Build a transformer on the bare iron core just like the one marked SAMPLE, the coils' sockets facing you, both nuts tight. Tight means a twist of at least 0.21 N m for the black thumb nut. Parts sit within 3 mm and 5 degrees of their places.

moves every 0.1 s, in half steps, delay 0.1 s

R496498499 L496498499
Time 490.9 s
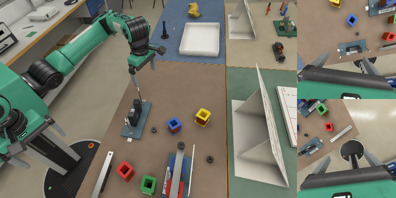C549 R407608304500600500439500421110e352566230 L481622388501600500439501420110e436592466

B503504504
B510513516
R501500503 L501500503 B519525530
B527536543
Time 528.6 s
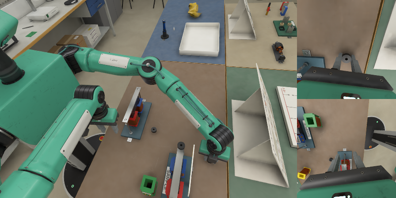C549 R441644337500600501401500513044e419579248 L544696320500600500592500461028e486614389

L496460501
Re500504500 L497428503e501458504
L497404503
L496384501
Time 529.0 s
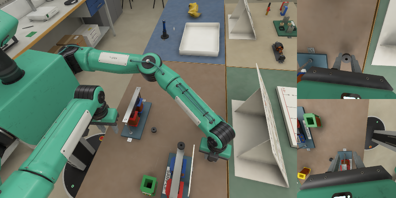C549 R441644337500600501401500513044e419579248 L544686321500600500592500461028e487605392

L492380504
L478394523e499432535
L459410544
L439434567
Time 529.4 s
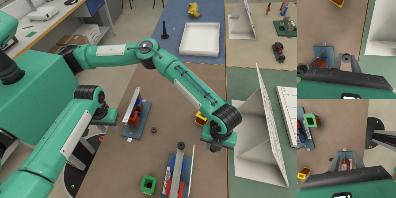C549 R441644337500600501401500513044e419579248 L542665322500600500592500461028e487594397

L426452582
L420466588e494452613
L418472588
L416476589
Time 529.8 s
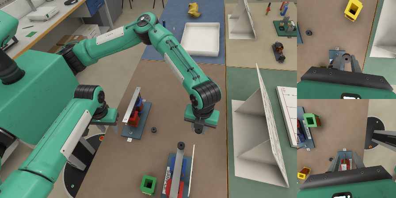C549 R441644338500600501401500513044e419579248 L528653338501600500592499461028e487580420

L418478590
L418480590e474478597
L418482590
L415484591
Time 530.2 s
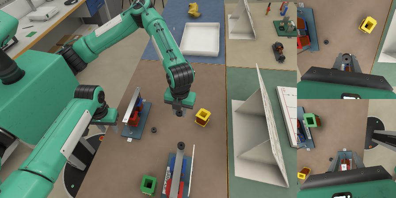C549 R441644338500600501401500513044e419579248 L509648359501600499592499461028e481573449

L415486591
L416488589e459502592
L416490589
L416492589502500501500
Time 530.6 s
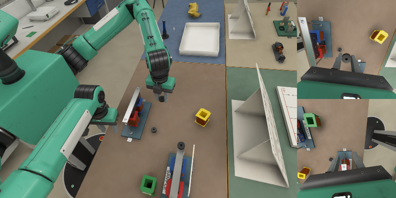C549 R441644338500600501401500513044e419579248 L492645378501600499592499461028e471574470

L415496591
L416500589
L419504586e438542583
L431510573
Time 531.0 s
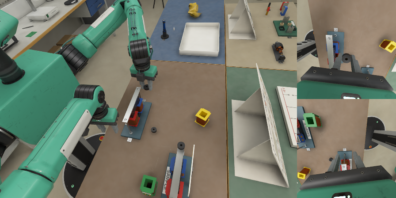C549 R441644338500600501401500513044e419579248 L477645394501600499592499461028e462580486

L444516558
L463518537
L480518517
L490510505
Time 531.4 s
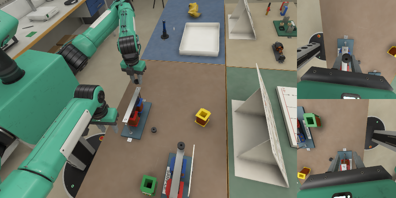C549 R441644338500600501401500513044e418579247 L466648407501600499592499461028e452589499

hold
hold
L498498499
hold
hold
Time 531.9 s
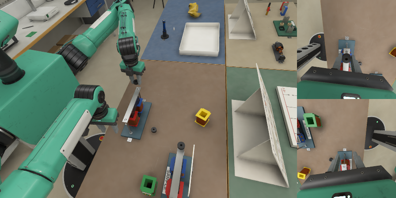C549 R441644338500600500401500513044e418579248 L465649408500600500592500462028e451590499

L499500497
hold
L497498497
hold
hold
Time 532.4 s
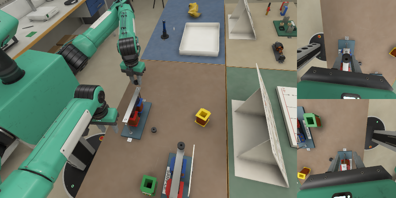C549 R441644338500600501401500513044e418579248 L465649407500600500592500462028e452590499

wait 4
L498508499
L498520499
L498526499
L498524499
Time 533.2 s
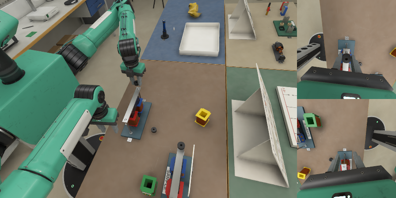C549 R441644338500600501401500513044e418579248 L465652407500600500592500461028e452591499

L498518499
L498514499
L498512499
L496510499e505510497
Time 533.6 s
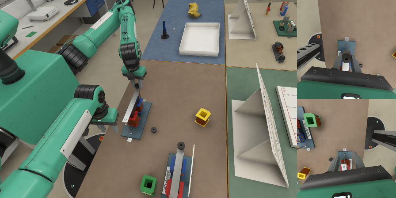C549 R441644338500600501401500513044e418579248 L465657407500600500592500461028e453592499

Le505512497
R498500499
hold
hold
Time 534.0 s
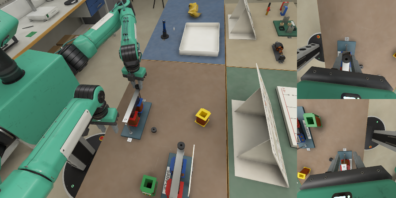C549 R441644338500600500401500513044e419579248 L465658407500600500592500462028e453594499

R512500508
R529502520
R558510537
R578518552500500500506
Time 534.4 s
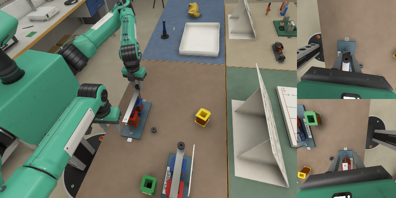C549 R445644340500600501401500513044e421579250 L465658407500600500592500462028e453594499

R590528560
R594538563
R592554560
R585566556e543544578 L499500497
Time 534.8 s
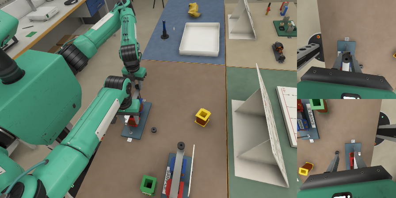C549 R463650352499600500401499513050e431585265 L465658407500600500592500462028e453594499

R573582548
R557592539
R538592525
R521580513
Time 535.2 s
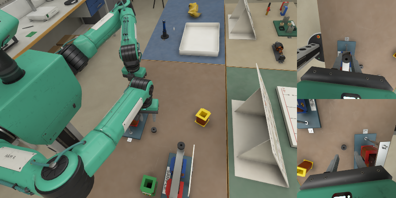C549 R480669363499600500401499513050e440599281 L465658407500600500592500462028e453594499

R507558504
R502536501
R498516499
hold
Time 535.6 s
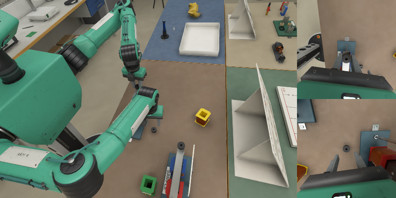C549 R482681364499600500401499513050e441604283 L465658407500600500592500462028e453594499

R498498499
hold
hold
hold
R499498497
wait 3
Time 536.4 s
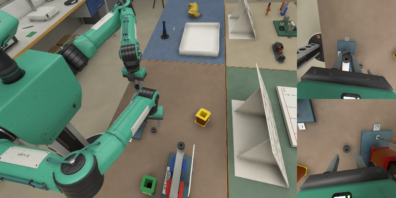C549 R482681364500600501401500513050e441604283 L465658407500600500592500462028e453594499

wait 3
R495512496
R494530494
R494548492
R495554494
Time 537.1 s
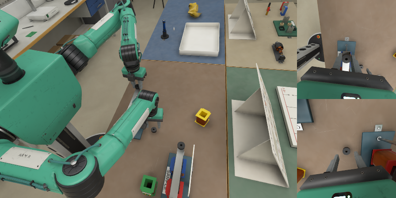C549 R482687363500600501401500513050e441607282 L465658407500600500592500462028e453594499

R497542497
R496528499
R498512499
hold
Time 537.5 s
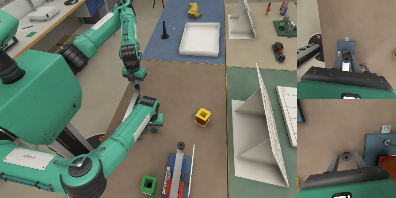C549 R481694363500600501401500513050e441611283 L465658407500600500592500462028e453594499

hold
R496498499500500500468
hold
hold
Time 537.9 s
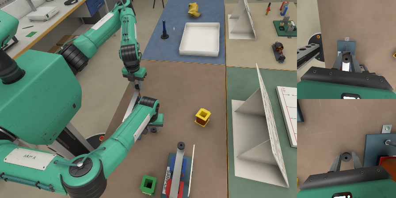C549 R481694363500600501401500513029e441611283 L465658407500600500592500462028e453594499

hold
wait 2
R498482499
R498464499500496500500
R494444498500476500500
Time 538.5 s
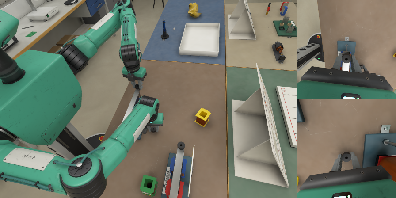C549 R481692363500600501401500513029e441611283 L465658407500600500592500462028e453594499

R489434496500454500500
R484438497500438500500
R482448498500428500500
R480454498500426500500
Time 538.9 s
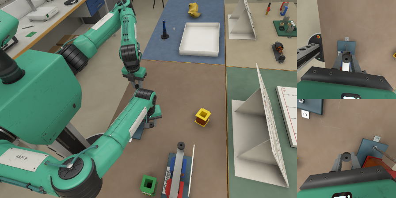C549 R479678363500600501405500470029e440603280 L465658407500600500592500462028e453594499

R478454495500426500500
R476454497499424502500
R476456497499424502500e495480490
R474458496500424500500e493478487
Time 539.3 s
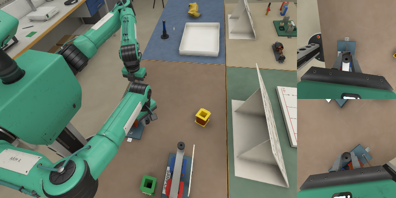C549 R474669362500600500435500424029e439599277 L465658407500600500592500462028e453594499

R472458496500424500500
R470460497500424500500
R471460497502426501500
R470460497500426500500
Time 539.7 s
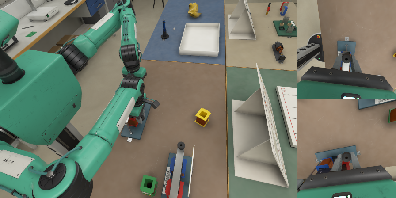C549 R468661362500600501484501401029e437595274 L465658407500600500592500462028e453594499

R468460494500424500500
R466462496499424502500
R466464496499424502500
R463466497500426500500
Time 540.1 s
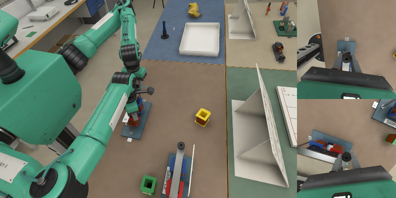C549 R463654361499600500533500405029e436594272 L465658407500600500592500462028e453594499

R464468495500430500500
R460472494500438500500e494488492
R459478496500450500500
R468494496500470500500
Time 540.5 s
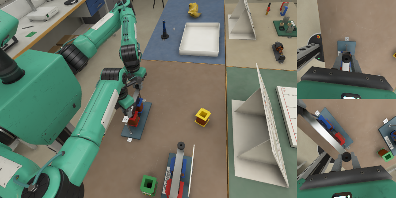C549 R454647360500600500576500435029e435591269 L465658407500600500592500462028e453594499

R480508496500486500500
R490510497
hold
hold
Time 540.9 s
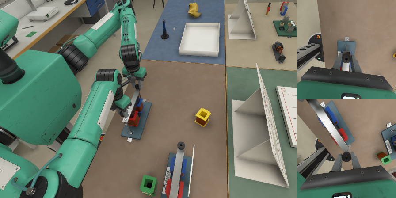C549 R452648360500600500580500440029e434592268 L465658407500600500592500462028e453594499

hold
R496498499
hold
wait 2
R498510499
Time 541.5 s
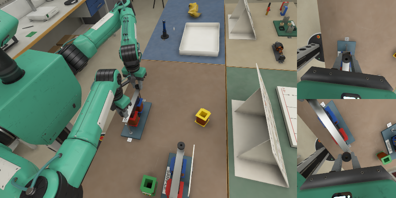C549 R451648360500600500580500439029e434592268 L465658407500600500592500462028e453594499

R498520499
R496526499
R497524497
R497520497
